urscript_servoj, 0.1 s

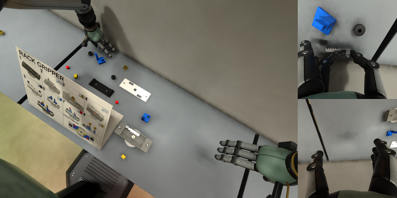R joints 153 66 -146 117 -84 22 40, 424 -418 1153, -1 0 -100, 0 100 0, 126, tips 0 -75 145, 23 74 147, 0 74 147, -23 74 147. L joints 87 31 -123 53 -55 15 33, 672 367 880, 9 2 -100, -7 100 1, 6, tips 0 14 144, 23 -93 137, 0 -9 146, -23 -88 140. Torso joints 830. Base. Camera 274 -121 1582, 37 10 -93, 51 -85 11
servoj([2.6774, 1.1433, -2.5569, 2.0338, -1.4714, 0.3791, 0.6967]) # right
rq_move(0) # right
set_thumb([0.000, -0.075, 0.145]) # right
set_index([0.023, 0.074, 0.147]) # right
set_middle([0.000, 0.074, 0.147]) # right
set_ring([-0.023, 0.074, 0.147]) # right
servoj([1.5218, 0.5379, -2.1548, 0.9188, -0.9586, 0.2573, 0.5773]) # left
rq_move(243) # left
set_thumb([0.000, 0.014, 0.144]) # left
set_index([0.023, -0.093, 0.137]) # left
set_middle([0.000, -0.009, 0.146]) # left
set_ring([-0.023, -0.088, 0.140]) # left
set_torso([0.830])
set_base([0.000, 0.000, 0.0000])

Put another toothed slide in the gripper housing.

servoj([2.6791, 1.1452, -2.5573, 2.0352, -1.4724, 0.3785, 0.6967]) # right
servoj([1.5668, 0.5626, -2.1455, 0.9796, -0.9924, 0.2443, 0.5739]) # left
rq_move(255) # left
set_thumb([0.000, -0.003, 0.136]) # left
set_index([0.023, -0.089, 0.140]) # left
set_middle([0.000, 0.016, 0.131]) # left
set_ring([-0.023, -0.091, 0.139]) # left
set_base([0.000, 0.000, 0.0003])
